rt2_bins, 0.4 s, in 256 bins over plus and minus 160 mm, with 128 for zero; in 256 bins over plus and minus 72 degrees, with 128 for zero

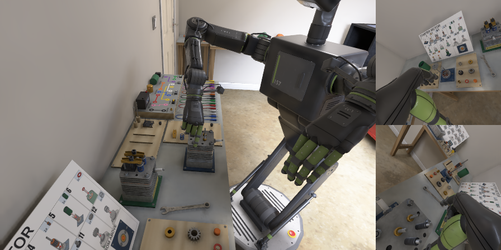R 470 -55 150, 18 -3 -98, 32 95 3, 72, tips 15 -12 123, 15 106 124, 7 44 74, -10 40 66, -21 39 60. L 405 345 339, 0 0 -100, -100 0 0, 96, tips 15 12 123, 21 -106 124, 4 -106 125, -13 -107 122, -28 -104 102. Base. Camera 780 530 652, -36 -74 -56, -90 43 2

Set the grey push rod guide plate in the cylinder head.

0 131 115 139 129 129 119 122 127 142 129 128 119 129 128 128 128 128 128 128 128 128 128 128 128 128 128 128 128 0 128 128 128 128 128 128 128 128 128 128 128 128 128 128 128 128 128 128
